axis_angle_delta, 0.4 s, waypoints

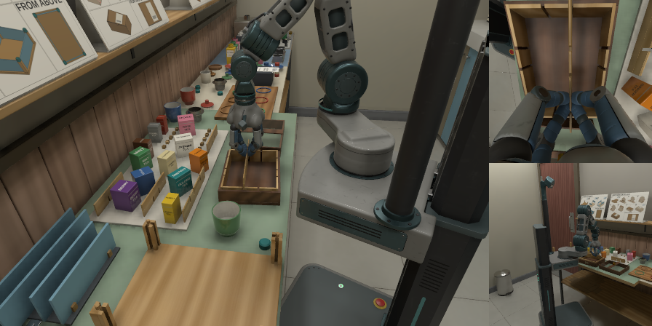R 392 20 89, 0 -3 -100, 96 -30 1, 6, tips 0 -13 156, 13 0 156, 0 13 156, -12 0 156. Base. Camera -85 760 600, 47 -70 -54, -84 -54 -2

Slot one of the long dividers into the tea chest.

position: 0.0 0.0 -0.2; rotation: 0.40 -0.85 0.33 0.1; gripper: 0.0; thumb: 0.0 0.8 -0.4; index: -1.6 0.0 -0.9; middle: 0.0 -1.7 -1.0; ring: 1.3 0.0 -0.7
base: 0.0 0.0 0.0
